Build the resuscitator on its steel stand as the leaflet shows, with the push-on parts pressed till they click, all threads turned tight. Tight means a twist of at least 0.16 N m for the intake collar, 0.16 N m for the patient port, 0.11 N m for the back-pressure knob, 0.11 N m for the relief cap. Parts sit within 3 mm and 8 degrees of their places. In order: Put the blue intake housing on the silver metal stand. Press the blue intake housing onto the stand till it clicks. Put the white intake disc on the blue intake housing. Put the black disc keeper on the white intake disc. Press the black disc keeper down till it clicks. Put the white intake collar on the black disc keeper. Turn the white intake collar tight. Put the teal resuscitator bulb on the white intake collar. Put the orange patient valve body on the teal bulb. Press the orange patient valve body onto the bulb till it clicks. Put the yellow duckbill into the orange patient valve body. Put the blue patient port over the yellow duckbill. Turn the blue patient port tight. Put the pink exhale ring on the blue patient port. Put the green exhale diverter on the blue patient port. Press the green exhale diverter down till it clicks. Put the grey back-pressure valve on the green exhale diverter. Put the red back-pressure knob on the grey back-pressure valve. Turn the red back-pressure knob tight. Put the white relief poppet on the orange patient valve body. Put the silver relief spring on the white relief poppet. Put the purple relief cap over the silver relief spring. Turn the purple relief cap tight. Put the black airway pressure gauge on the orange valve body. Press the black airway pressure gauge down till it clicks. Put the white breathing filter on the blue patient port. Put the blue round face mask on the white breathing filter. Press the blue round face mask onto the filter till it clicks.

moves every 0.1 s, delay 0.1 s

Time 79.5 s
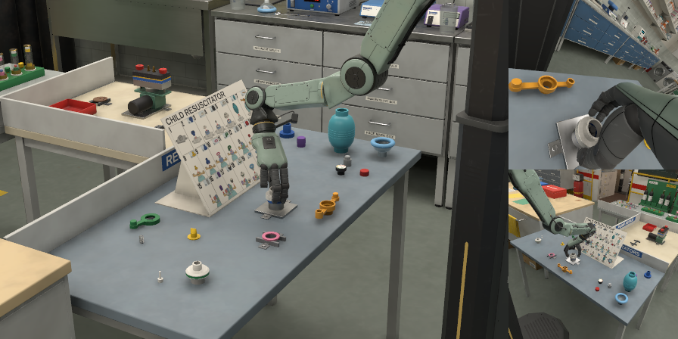C522 R510730769499600500527500404063t519515648i531597650m508597650r487548580e564640754

R499499499501475499500r500500501
Rt501500500i500499500r500500501
R502500500t500501500
Rt500502500i500497500m500497500
Rt500505500i500495500m500495500
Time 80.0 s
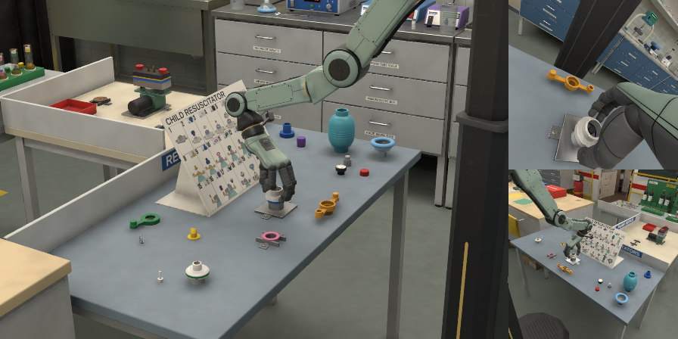C522 R510730768500600500563500422060t520517648i531596650m508596650r487548580e555636754

Ri500495500m500495500
Rt500504500i500495500m500495500
Ri499499500m500498500r500500499
Rt500508499i499496499m500496498r500500497
Rt501515498i499494499m500494498r500500496
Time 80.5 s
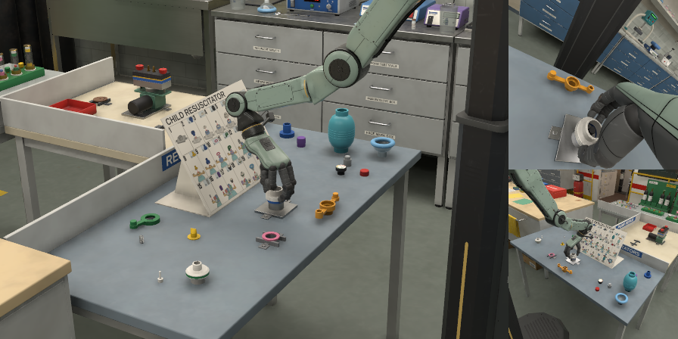C522 R510730768500600500563500422053t520519649i531591650m508591650r487548580e555636754

Rt501515498m500493498
R500500500500506500500t501516498i499492499m500492499r500500496
R500500500500525500500
R500500501500543500500i499492499r500500497
R501500501500549500500r500501497
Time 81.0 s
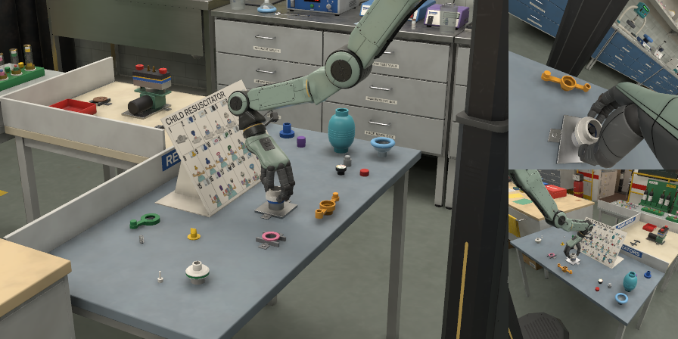C522 R510730769500600500541500409050t520521649i531591650m508591650r487548574e562639754

R501500500500550501500
R501501500500550501500m500492498r500501497
R501500500500549501500
R501500500500548500500r500501497
R501501500501547500500
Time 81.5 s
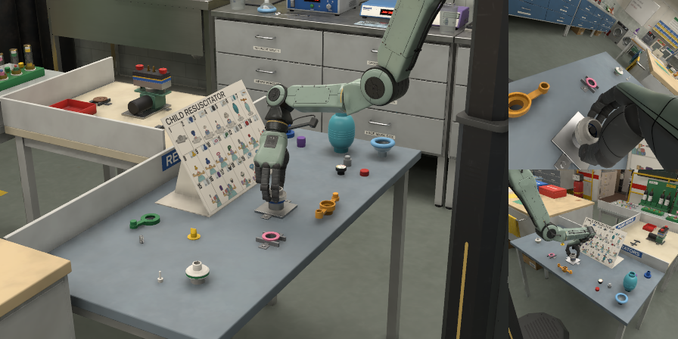C522 R510730769501600500458500409050t519521649i531590650m508591650r487549570e581648747

R500501499501545501500
R501500499501541501500r500502499
R501500500501536501500
R500500500501531501500
R500500499501528500500
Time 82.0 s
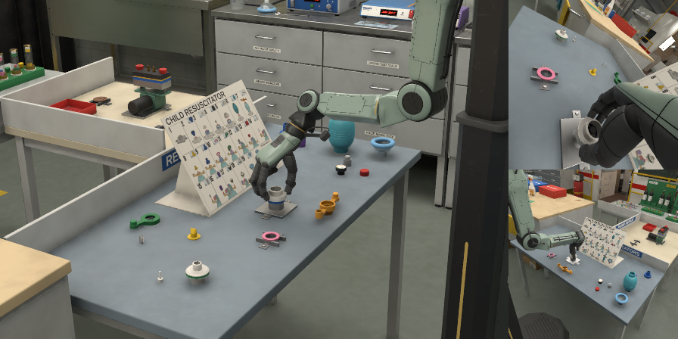C522 R510730768500600499405500469050t519521649i531590650m508591650r487552568e601652730

R501500499501527500500
R501500500501524500500
R501501499501521500500
R501501499501520500500
R501500499501519500500
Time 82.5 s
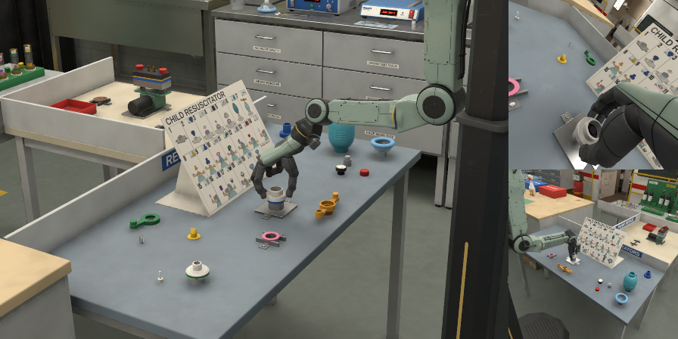C522 R510730768500600499401500517050t518521649i531590650m508591650r487552568e611652724

R501501499501519500500
R500501499501520500500t504515498
R500500499501519499500
R500500499500519499500
R500501499500519500500
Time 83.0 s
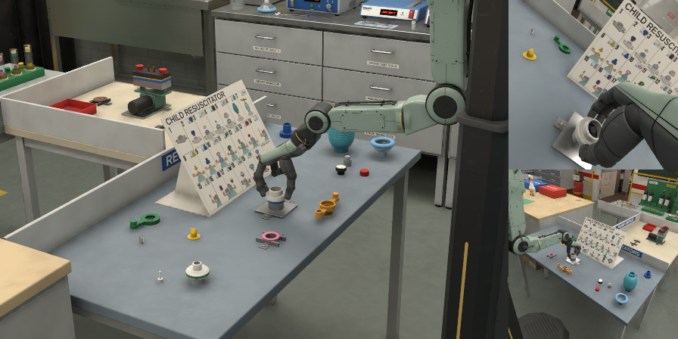C522 R510730768500600500415500552050t519521649i531590650m508591650r487552568e615651723

R500501499501519500500
R500500499501521499500
R500500499501523499500
R500500499501524499500
R500500499500524499500
